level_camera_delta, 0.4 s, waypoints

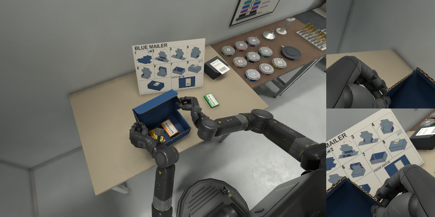R 87 707 454, -76 46 45, 51 0 86, 0, tips 16 38 124, 20 54 125, 3 52 124, -12 48 120, -28 49 109. L -104 706 327, -11 46 88, 99 0 12, 0, tips 17 -38 124, 21 -53 125, 4 -51 125, -12 -47 121, -28 -49 109. Base. Camera 885, 1 86 51, 100 -1 0

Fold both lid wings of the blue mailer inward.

R504529461495512493500t501513495i500489496m501495498r500500500l500501500 L531530481492487498500t499485495i499508497m501506498r500501500l500500500 B500500500
